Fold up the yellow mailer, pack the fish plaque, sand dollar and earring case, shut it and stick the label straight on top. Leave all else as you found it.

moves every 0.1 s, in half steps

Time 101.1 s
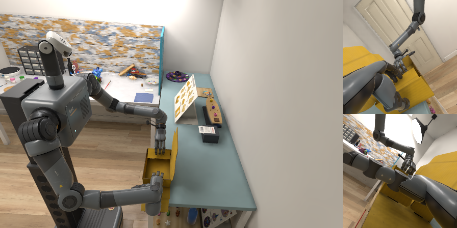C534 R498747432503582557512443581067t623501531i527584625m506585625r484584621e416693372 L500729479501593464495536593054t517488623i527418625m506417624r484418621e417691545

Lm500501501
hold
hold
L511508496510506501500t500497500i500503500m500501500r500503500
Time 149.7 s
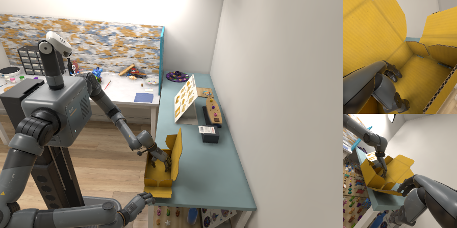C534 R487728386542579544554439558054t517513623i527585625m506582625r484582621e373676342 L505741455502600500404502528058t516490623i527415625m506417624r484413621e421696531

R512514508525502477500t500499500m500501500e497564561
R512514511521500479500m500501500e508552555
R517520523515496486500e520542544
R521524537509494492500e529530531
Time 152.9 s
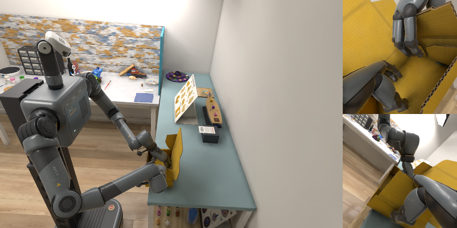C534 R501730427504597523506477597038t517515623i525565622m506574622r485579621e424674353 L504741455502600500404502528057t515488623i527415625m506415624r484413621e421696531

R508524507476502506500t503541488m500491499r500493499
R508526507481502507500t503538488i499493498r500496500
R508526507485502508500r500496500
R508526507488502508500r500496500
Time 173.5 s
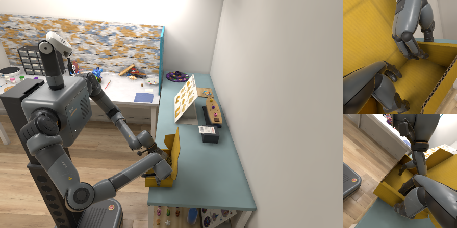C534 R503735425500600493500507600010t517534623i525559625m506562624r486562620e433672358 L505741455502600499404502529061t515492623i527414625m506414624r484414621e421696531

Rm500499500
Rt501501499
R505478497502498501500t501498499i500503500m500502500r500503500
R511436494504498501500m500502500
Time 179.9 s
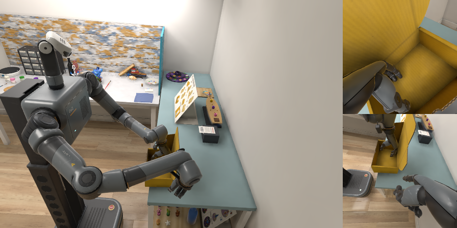C534 R518703382458587473539544581000t539570602i532632608m506531577r488526574e445650357 L502737463455589504411455507062t517493623i527416625m506413624r484413621e433692521

R514516523m500502496r500502496 L500520500i502482498m500496501
R518528543i501505495m500502496r500502496 L500522500
R510532549i501505495m500502496r500502496 L500524500
R496532544i501505495m500502497r500502496 Li502481498
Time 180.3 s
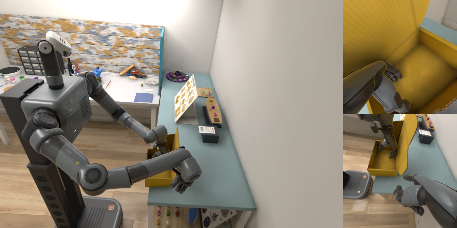C534 R520708391458587473539544581000t539570602i532636605m506533572r488529569e448652362 L502737463455589504411455507061t517493623i527417625m506414624r484413621e433692521

R479522524500502500500i501505495m500503497r500502497 L499522502
R468512504500504497500i501505495m500503497r500503497 Li502479498
R460506497500504497500i501505495m500503497r500503497e460504452 Li502479497
R459508501501504496500i501504495m500503497r500503497 Li502478497
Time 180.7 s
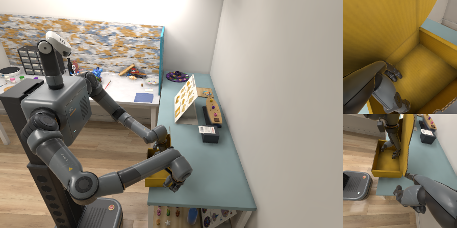C534 R511710393460588474542543580002t539570602i533642598m506537568r488532564e442654355 L502737463456589504411455507061t517493623i527416625m506414625r484413621e433692522

R461508508500506494500i501504494m500503497r500503497
R461510514501506493500i501504494m500503497r500503497 Li502478497
R465510522501508490500i501504494r500503497 Li502477497
R466508529501510487500i500502496r500503498
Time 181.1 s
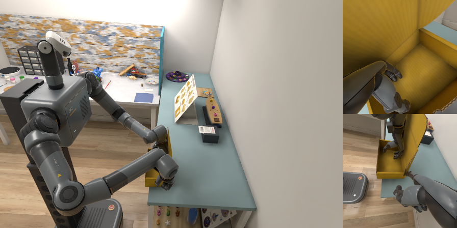C534 R502712396465591476552540576006t539570602i534644594m506541564r487536560e432656346 L502737463456590504411456507061t517493623i527416625m506414624r484413621e433692522

R474504539501512487500i500501499
R482500545502514486500i500499502 Li502476496
R494498553500518484500i499496505
R505498558502524486500i500497505 Li502475496
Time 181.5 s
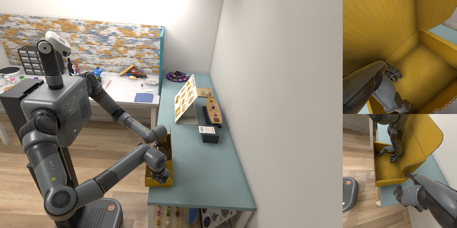C534 R498711406473594480566533567003t539570602i533639600m506541564r487538560e427658343 L502737463456590504411456507062t517493623i527415624m506413624r484413621e433692522

R517500560502526489500i500498503
R526506555501528490500i500502498
R533512547502528491500i501508490 Li502476496
R535518542505524491500 Li502475496
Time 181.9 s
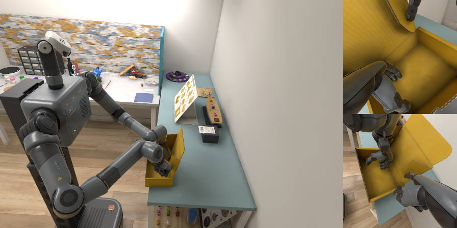C534 R502712416476596486580528554003t539570602i533638601m506541564r487538560e429663348 L502737463456590504411456507062t517493623i527415625m506413624r484413621e433692521

R536520534504520490500i501510488
R532522528501518493500i501509488
R522514517501512496500i501507490 Lm500498501
R513508506i500502497 Li502478496m500499501
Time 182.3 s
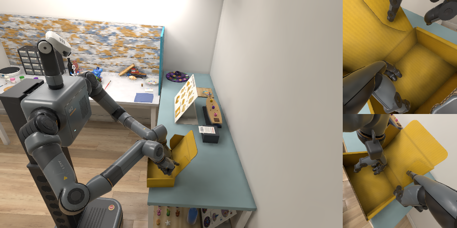C534 R507715422480598490588522543008t539570602i534649588m506541564r487538560e431667352 L502737463456590503410456508064t517493623i527413625m506411625r484413621e433692522

Ri500497504
Ri499494508 Lm500500501
R507504495500498503500i499490512 Lm500501500
R502494483498486506500i499489512 Li502479496
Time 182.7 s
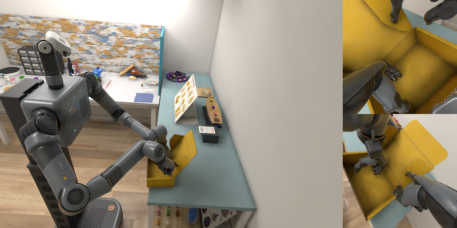C534 R507715422481598491587521544005t539570602i533643596m506541564r487538560e431667352 L502737463456590504410456508064t517493623i527413625m506412625r484413621e433692522

R495486469496472510500i499489511
R490486457495468512500i499496504 Lm500501500
R488490447497468513500i501505495
R494490437498468514500i501511488 Li502479497
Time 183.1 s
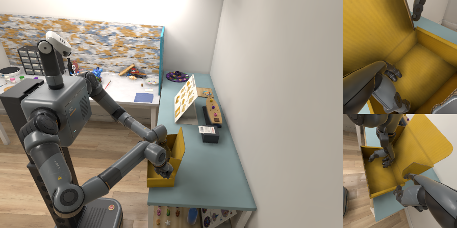C534 R503712411476595482571530563002t539570602i533637602m506541564r487538560e430661347 L502737463456590503411456508063t517493623i527413624m506413625r484413621e433692522

R505486425500468516500i501511488 Li502480497
R517484414500468518500
R524484412500472518500i500501500
R519490445501484511500i500498503
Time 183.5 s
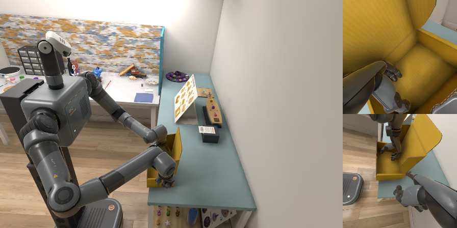C534 R505707393470592477552537577006t539570602i534645594m506541564r487538560e430655344 L502737463456590503410456508063t517493623i527413625m506413625r484413621e433692522

R510498482i500497503
Li502480497
hold
hold
Li502481497
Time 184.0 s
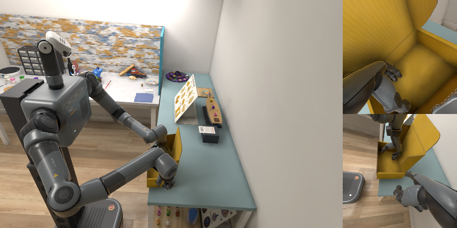C534 R505707392469592476552537577005t539570602i533643596m506541564r487538560e431654344 L502737463456590503410456508063t517493623i527413625m506413625r484413621e433692522

R507506498
hold
hold
hold
R479484476t478459521i496465525m500499532r501498531e474478472 L500524494500504494500i502481498
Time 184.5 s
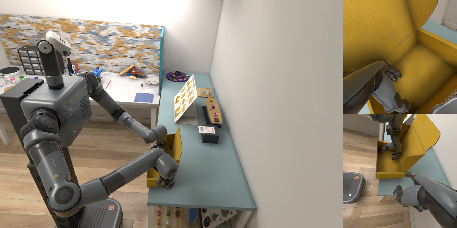C534 R505707392469592476552537577005t539570602i533643596m506541564r487538560e431654344 L502737463456590503411456508063t517493623i527413624m506413625r484413621e433692522

R456468453t478458522i494444529m500525561r499525560 L503524487497508479500m500500499
R465476464i495451520m500528552r498532554 L503522481497510470500
R489492485t492483503i497472505 L502522480497510470500i502483497
R504500498499500502500t498488500i499485501r499511505 L506520484497510470500i501490497e475506523
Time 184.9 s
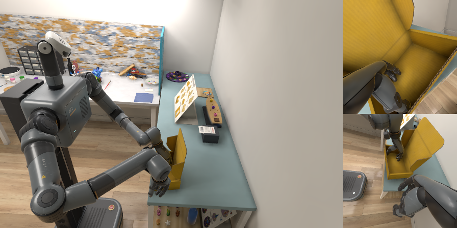C534 R498703386469592477552537577030t518529624i527587624m506563624r486563620e423649338 L504738459478597503404478515069t517493623i528400624m506414624r484413621e427695525

Rt499475500i499487501 L511516488497508470500i500498499
Ri499488500 L508508497497502473500i500504501
R498500499i499488499 L502504510497494476500i499513502m500498501
Rt500508499i500499499m500499500 L502500531499480486500i499514502
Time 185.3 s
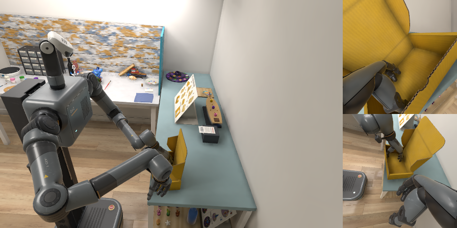C534 R499703386469592476551538577046t517505624i526571625m506565624r486566621e424649338 L507740458498600500401498516068t517493623i528403624m506414624r484413621e421696529

Rt501523498i500497499m500496499 L507500549500470497500i499511501
Rt500504499i500497500m500501500 L516502557500474500500
Rt500501500i500497501 L525502559500482500500m500501500
Rt500502501i500498501 L534500559500490500500
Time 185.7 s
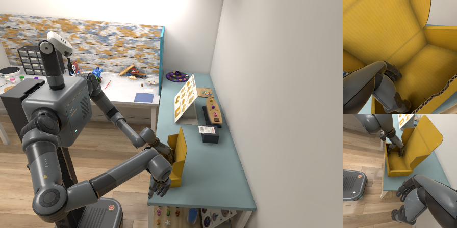C534 R499703386469592476551538577033t517516623i525567624m506565624r486566621e424649338 L510740470500600500400500498063t517493623i527414625m506413625r484413621e418697531

Rt500510500i500498500 L538500554
Rt500510499i500495499m500498500 L540500554
Rt502522494i499487496m500494498 L543500554
Rt500503500i500501500m500501500 L543500554e520482523
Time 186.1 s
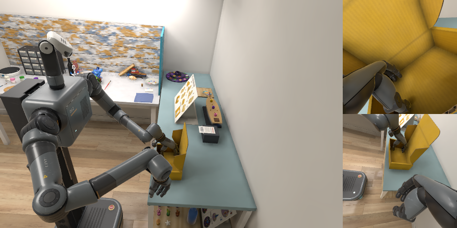C534 R499703386469592476551538577015t517531622i525561623m506563624r486566621e424649338 L519740482500600500400500496062t517493623i527414625m506414625r484413621e421694535

Rt500506499i500498500m500499500 L542500555
Rt499493503i501506502m500503501 L542500555
L540498554
L540500554
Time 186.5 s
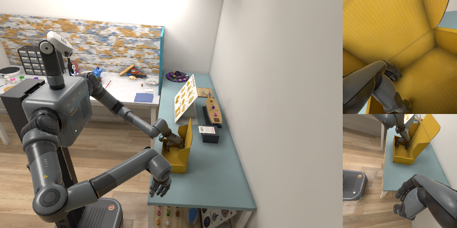C534 R499703386469592476551538577017t517530623i525564624m506565624r486566621e424649338 L529740494500600500400500496062t517493623i527414625m506414625r484413621e425690539

L539500550
Ri500501500 L523500531
L506500511
hold
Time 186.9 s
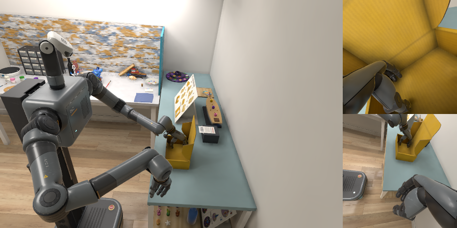C534 R499703386469592476551538577020t517528624i525565625m506565624r486566621e424649338 L534740501500600500400500496062t517493623i527414625m506414625r484413621e428688540

hold
L500500500
hold
R499500502 L500500500
R496496502
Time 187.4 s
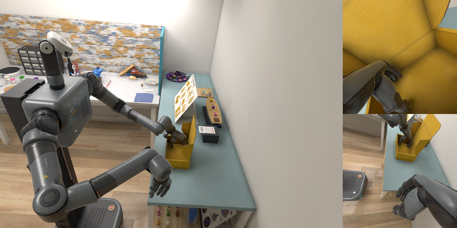C534 R499703386469592476551538577020t517528624i525565625m506565624r486566621e424649338 L534740501500600500400500496062t517493623i527414625m506414625r484413621e428688540

R494496500
hold
L498500499
hold
R500498500 Lm500499500
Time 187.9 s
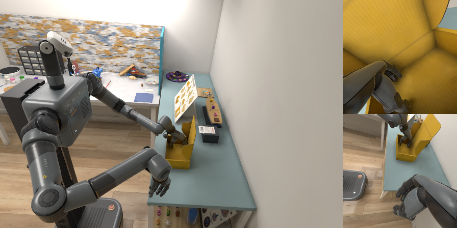C534 R498702386469592476551538577020t517528624i525565625m506565624r486566621e423649337 L534740501500600500400500496062t517493623i527414625m506414625r484413621e428688540

R503468503502506494500 L493472486500508500500t500504500i500497500m500496500r500497500
R506426505506514487500 L489434467500516500500
R505402510509520481500 L478410467500516500500
R506398511510522480500 L465406482500510500500i500499500r500499500e498482530
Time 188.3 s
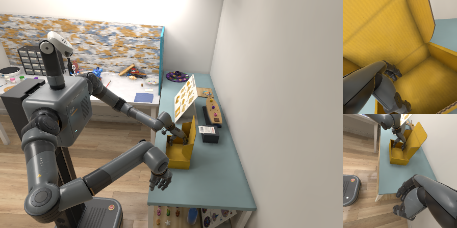C534 R499692387474594481559532574020t517528624i525565625m506565624r486566621e420644335 L532731496500600500400500504068t517496623i527411625m506411625r484411621e428687543

R506398511509520481500 L453412502500506503500
R509398511509520481500 L446420519500504506500
R509400511510520482500 L440432535502506510500
R508402512509520484500 L435442550502508513500
